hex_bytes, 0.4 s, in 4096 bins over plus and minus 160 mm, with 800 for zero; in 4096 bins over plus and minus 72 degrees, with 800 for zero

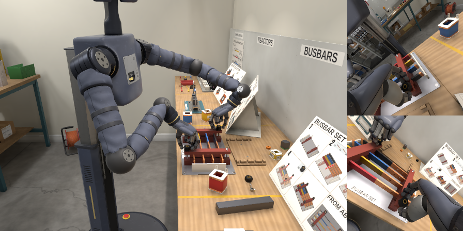R 53 523 988, 0 100 -1, 100 0 0, 29, tips 14 24 124, 24 69 125, 5 69 125, -10 43 56, -22 42 51. L 230 524 1210, 0 100 0, 100 0 0, 31, tips 14 -24 124, 23 -70 125, 5 -70 126, -10 -43 57, -22 -41 51. Base. Camera 1464, 0 36 93, 100 1 0

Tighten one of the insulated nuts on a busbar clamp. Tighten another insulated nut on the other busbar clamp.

7FF7FA8098077FB348A1380080080080080080080C81C8018017F085580C7D984C7F48018088027F634BA0780080080080D81080180D7FF7F380182D8457F480183B800800800
